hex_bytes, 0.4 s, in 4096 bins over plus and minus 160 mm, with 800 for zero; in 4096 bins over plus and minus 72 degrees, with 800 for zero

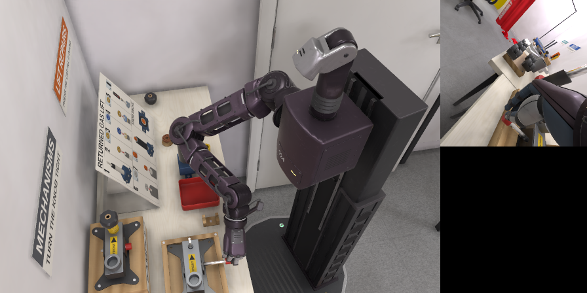R 35 1112 474, -18 98 -2, 15 1 -99, 0, tips 13 33 104, 20 44 106, 5 46 105, -8 34 55, -18 33 50. Base. Camera 1190, 0 78 62, 100 1 0

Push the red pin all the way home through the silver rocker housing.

89D80390D7F279A7F6FFF8279197837D07697C37F477C7B78008007E57FE8007F3800800800
